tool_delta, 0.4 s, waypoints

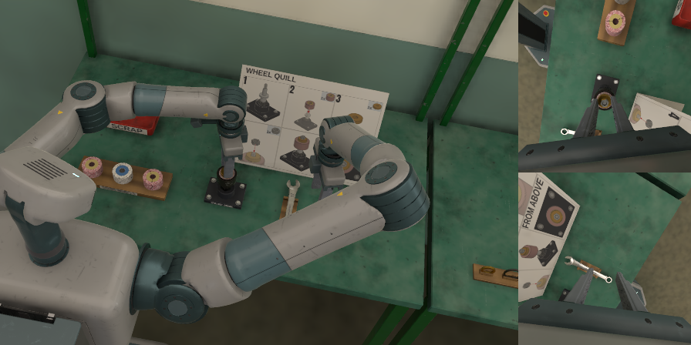R 260 1262 833, 0 100 0, 14 0 -99, 54. L 20 1308 940, -1 100 0, -20 0 98, 30. Base. Camera 1442, 7 81 58, 100 -8 0

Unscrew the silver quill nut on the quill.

R500501499 L500500500500500620500 B500500500
